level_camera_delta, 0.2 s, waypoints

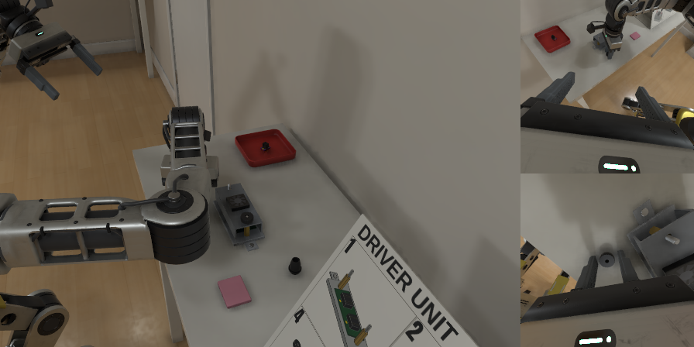R -129 634 734, 0 100 0, 100 0 -2, 37. L -373 401 858, 70 63 -33, -46 5 -88, 110. Camera 1450, 1 59 81, 100 -2 0

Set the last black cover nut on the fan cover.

R500498500500500500463
